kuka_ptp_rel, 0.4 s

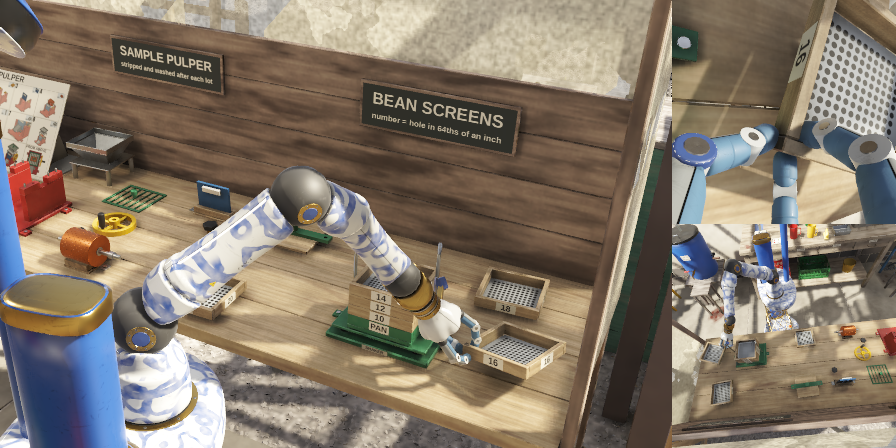R joints 69 45 21 101 80 -15 -22, 423 -515 866, 31 -53 -79, -57 -77 29, 12, tips 0 -13 145, 13 8 146, -12 8 145. Torso joints 519. Base. Camera -932 -564 1859, 86 21 -47, 25 -97 3

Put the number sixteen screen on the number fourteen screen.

PTP_REL {A1 6.34, A2 -11.92, A3 4.70, A4 13.51, A5 -8.54, A6 3.95, A7 8.23}
GRIP(0.0)
